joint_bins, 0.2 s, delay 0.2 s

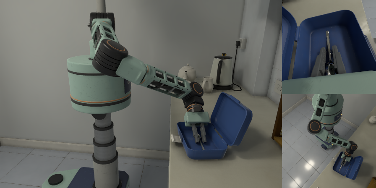R joints 74 104 64 97 25 -89 120, 517 -409 10, 14 -77 -63, -98 -18 0, 16. Torso joints 312. Camera 391 -1099 431, -14 94 -32, 99 14 0

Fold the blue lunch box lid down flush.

128 128 128 128 128 128 128 57 128
